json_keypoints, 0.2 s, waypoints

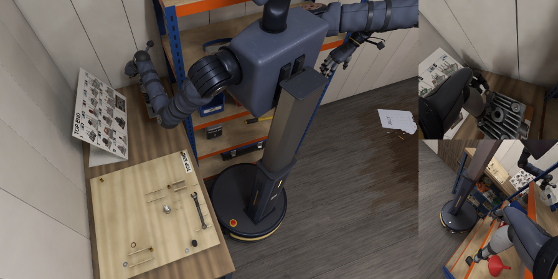R 17 -466 242, 0 0 -100, 13 99 0, 96, tips 15 -12 123, 21 106 124, 4 106 125, -13 107 122, -28 104 102. L 646 269 189, 14 -21 -97, -86 -51 -1, 6, tips 17 -31 106, 18 -59 108, 6 -44 67, -10 -42 59, -21 -41 54. Base. Camera -428 561 1135, 46 -30 -83, -59 -81 -4
{"right": {"points": [17.1, -466.5, 361.6, 9.3, -523.6, 241.4, 24.6, -408.6, 241.8], "thumb": [15.0, -12.0, 123.1], "index": [21.1, 105.7, 124.2], "middle": [4.0, 106.2, 125.3], "ring": [-12.5, 106.7, 121.6], "little": [-28.1, 104.4, 102.2]}, "left": {"points": [628.9, 294.7, 304.6, 634.7, 262.7, 188.4, 657.0, 275.9, 188.7], "thumb": [17.0, -30.6, 106.0], "index": [18.3, -59.3, 108.0], "middle": [6.4, -43.6, 66.7], "ring": [-9.8, -41.7, 59.1], "little": [-21.2, -40.7, 53.6]}, "base": [0.0, 0.0, 0.000]}

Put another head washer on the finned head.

{"right": {"points": [17.2, -466.4, 361.7, 9.3, -523.5, 241.5, 24.6, -408.5, 241.9], "thumb": [14.9, -11.9, 123.1], "index": [21.1, 105.6, 124.3], "middle": [3.9, 106.2, 125.3]}, "left": {"points": [628.8, 294.7, 304.6, 635.5, 263.2, 188.3, 656.1, 275.3, 188.7], "thumb": [17.0, -31.5, 104.8], "index": [19.0, -56.7, 106.3], "middle": [6.4, -43.6, 66.9], "ring": [-9.9, -42.0, 58.8], "little": [-20.9, -40.9, 53.4]}, "base": [0.0, 0.1, 0.000]}
